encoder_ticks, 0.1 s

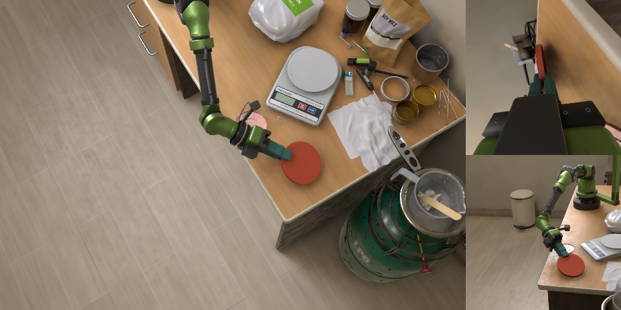R joints -35 71 -12 56 81 65 -46, 512 477 50, 7 92 -39, -3 -39 -92, 10. Camera 980 493 1312, -32 -11 -94, -25 97 -3
1654,2852,1915,2686,2972,2784,1523,10

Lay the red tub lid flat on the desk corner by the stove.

1654,2854,1915,2685,2973,2784,1522,32
